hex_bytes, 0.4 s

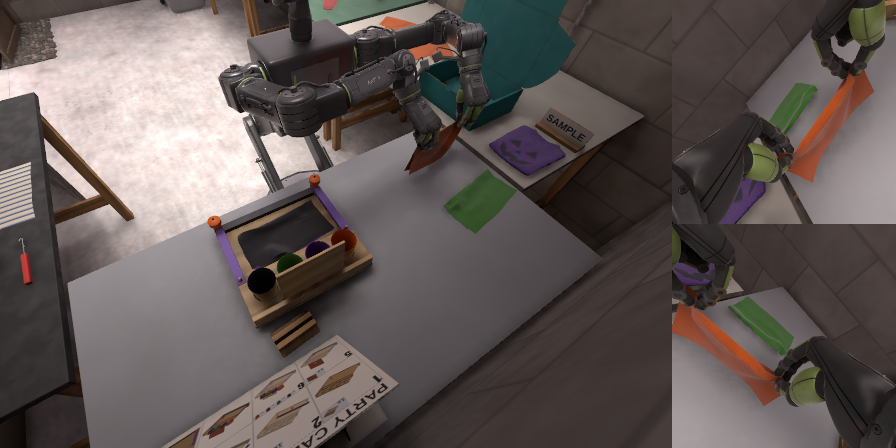R 258 595 682, 3 100 -5, 74 -6 -67, 0, tips 16 42 123, 23 57 125, 6 57 124, -10 43 56, -22 42 51. L 399 597 792, 2 100 -4, -27 5 96, 0, tips 16 -43 122, 23 -56 125, 6 -55 124, -10 -43 56, -22 -41 51. Base. Camera 725, 1 83 56, 100 -1 0

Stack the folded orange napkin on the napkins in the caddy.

71F8746407DD7EC7FCFFF80180C80180080080080080080080080080080080080087D70E6378257F47FFFFF800800800800800800800800800800800800800800800800800800
